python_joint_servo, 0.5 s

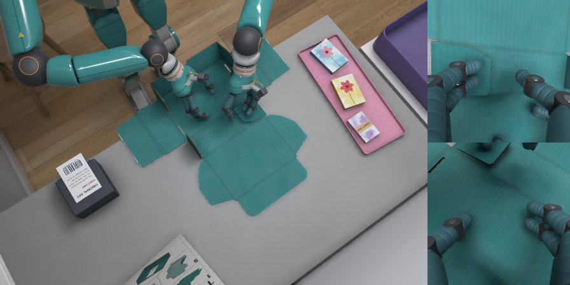R joints 70 39 -71 100 -142 57 -46, 543 -1 843, 54 35 -77, 62 -78 9, 65, tips 0 -41 146, 12 41 146, -12 40 147. L joints 75 35 -61 73 -115 61 -32, 630 53 864, 38 -29 -88, 3 -95 32, 41, tips 0 29 145, 12 -27 147, -12 -31 148. Torso joints 474. Base. Camera 933 -256 1948, -24 17 -96, 56 83 1
right.servo_j([1.216, 0.682, -1.231, 1.746, -2.485, 0.990, -0.801])
right.gripper.move(0.065)
right.move_thumb(0.000, -0.041, 0.146)
right.move_index(0.012, 0.041, 0.146)
right.move_middle(-0.012, 0.040, 0.147)
left.servo_j([1.316, 0.617, -1.066, 1.277, -2.007, 1.061, -0.567])
left.gripper.move(0.041)
left.move_thumb(0.000, 0.029, 0.145)
left.move_index(0.012, -0.027, 0.147)
left.move_middle(-0.012, -0.031, 0.148)
torso.move(0.474)
base.move(0.000, 0.000, 0.000)

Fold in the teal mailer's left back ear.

right.servo_j([1.210, 0.657, -1.250, 1.715, -2.507, 1.006, -0.792])
right.gripper.move(0.077)
right.move_thumb(0.000, -0.050, 0.146)
right.move_middle(-0.012, 0.045, 0.147)
left.servo_j([1.318, 0.617, -1.063, 1.269, -2.004, 1.057, -0.575])
left.gripper.move(0.040)
left.move_index(0.012, -0.028, 0.147)
left.move_middle(-0.012, -0.029, 0.146)
torso.move(0.473)
